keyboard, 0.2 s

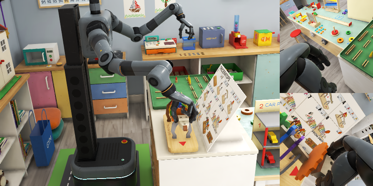R 152 654 1188, 0 99 -17, 100 0 2, 45, tips 17 15 124, 26 76 125, 6 76 125, -14 43 57. L 295 559 2235, -22 95 -24, -92 -12 36, 42, tips 17 -17 124, 26 -76 125, 6 -76 124, -13 -40 66. Base. Camera 814, -2 40 92, 100 6 0

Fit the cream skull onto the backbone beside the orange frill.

R> z15 thumb 0 -6 0 index 1 7 0 middle 0 8 0 ring 0 -1 4 L> x1
